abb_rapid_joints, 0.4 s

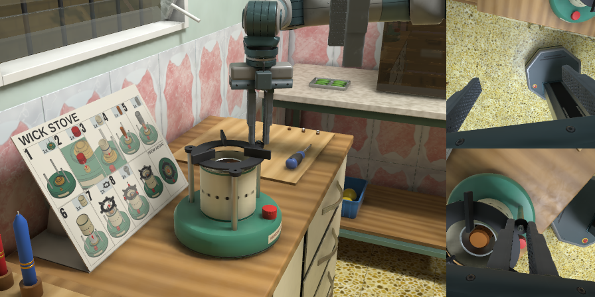R joints 83 24 -85 108 84 -94 165, 546 -52 1052, 0 0 -100, -99 -15 0, 20. L joints 122 55 -88 123 -59 103 -109, 435 274 1319, 0 0 -100, 0 -100 0, 128. Torso joints 826. Base. Camera 563 993 1455, 6 -92 -38, -100 -6 0
T_ROB_R: MoveAbsJ [82.5,23.9,-84.7,108.2,83.9,-94.2,165.2], vmax, fine, tool0;
T_ROB_R: g_MoveTo 19.6;
T_ROB_L: MoveAbsJ [122.2,54.9,-88.3,122.5,-58.9,103.0,-108.5], vmax, fine, tool0;
T_ROB_L: g_MoveTo 128.0;
Set_torso [825.9];
Set_base [0.0,0.0,0.0];

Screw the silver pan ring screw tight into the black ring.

T_ROB_R: MoveAbsJ [84.2,23.8,-86.7,108.1,85.0,-92.5,113.0], vmax, fine, tool0;
T_ROB_L: MoveAbsJ [122.2,54.9,-88.3,122.5,-58.8,103.0,-108.5], vmax, fine, tool0;
Set_base [-0.1,0.0,0.0];
